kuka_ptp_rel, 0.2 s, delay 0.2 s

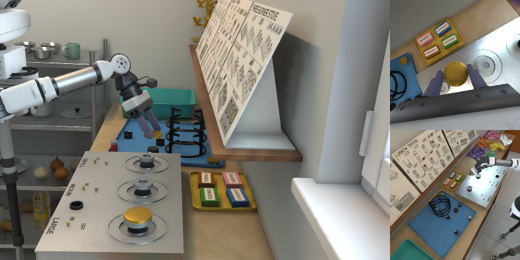R joints 86 101 -70 118 -95 82 -129, 710 -205 219, 50 -15 -85, -28 -96 0, 57. Torso joints 580. Base. Camera 767 -1458 667, 5 94 -33, 100 -4 5

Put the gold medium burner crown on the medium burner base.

PTP_REL {A1 3.35, A2 -3.25, A3 -3.31, A4 -0.52, A5 -2.88, A6 -2.76, A7 -3.79}
GRIP(46.8)
